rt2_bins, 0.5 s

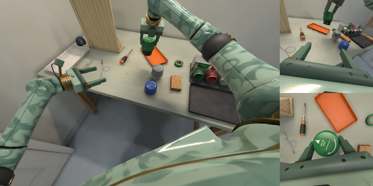R 662 -287 194, 28 -3 -96, -37 -93 -8, 73. L 554 27 158, 28 -92 -26, -95 -30 2, 90. Camera 149 -27 519, 52 -21 -83, -37 -93 0

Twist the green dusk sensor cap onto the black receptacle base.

0 154 56 97 112 124 131 109 128 128 128 128 128 128 47
